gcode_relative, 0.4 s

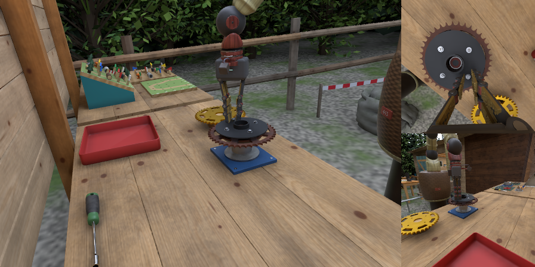R 705 72 128, 0 0 -100, 97 -24 0, 19. Base. Camera 711 877 435, 12 -90 -41, -99 -9 -8

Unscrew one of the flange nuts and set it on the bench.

G91 G1 X-0.3 Y0.3 Z0.2 A0.3 B0.3 C-45.7 S6.8
